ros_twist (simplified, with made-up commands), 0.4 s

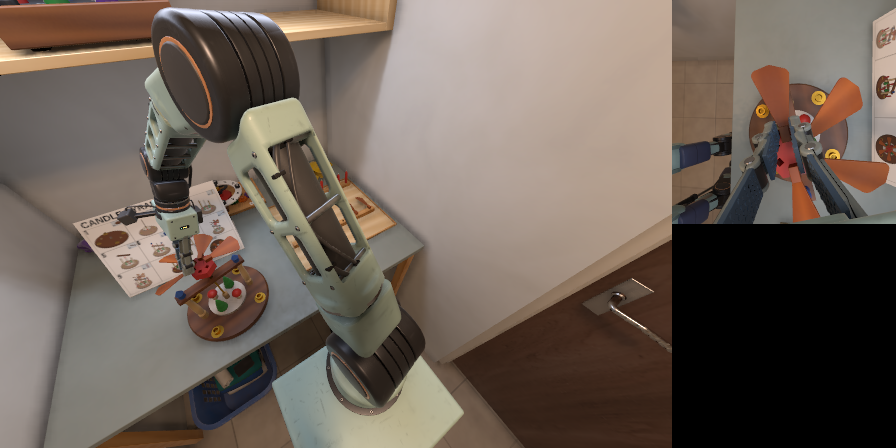R 467 264 271, -12 31 -94, 96 26 -3, 16. Base. Camera -13 93 789, 56 -35 -74, -53 -85 0

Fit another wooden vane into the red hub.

twist: {linear: {x: 0.008, y: -0.053, z: 0.052}, angular: {x: 0.00, y: 0.00, z: -0.08}}
gripper: {position: 0.016}
cmd_vel: {linear: {x: 0.000, y: 0.000}, angular: {z: 0.000}}
